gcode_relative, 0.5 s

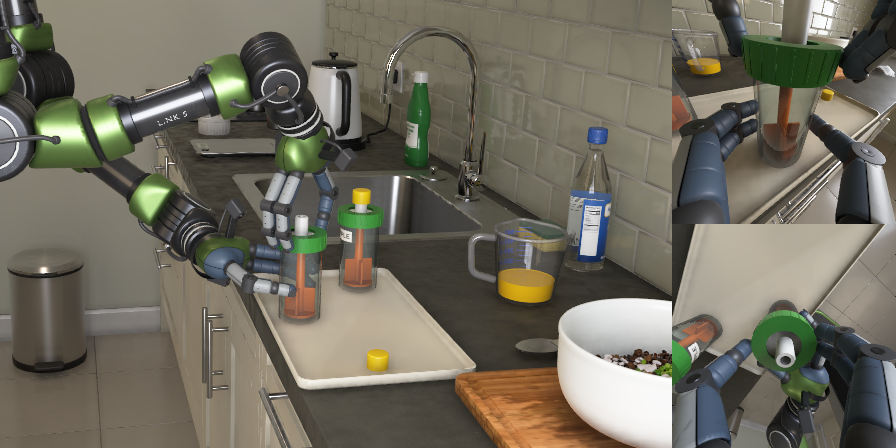R 492 -199 127, -1 -1 -100, -76 -65 1, 69, tips 0 -43 145, 12 43 146, -12 43 147. L 487 -196 55, 80 -58 -17, -58 -81 0, 50, tips 0 33 145, 12 -34 146, -12 -34 146. Camera 225 -1434 501, 24 93 -27, 97 -24 4

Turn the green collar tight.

T1 G91 G1 X-0.1 Y0.7 Z0.4 A0.4 B0.0 C41.1 S48.3
T1 M100 (thumb) 0.0 4.7 -0.1
T1 M100 (index) 0.0 -4.7 0.0
T1 M100 (middle) 0.0 -5.7 -0.7
T2 G91 G1 X0.0 Y0.0 Z0.0 A0.0 B0.0 C0.0 S35.9
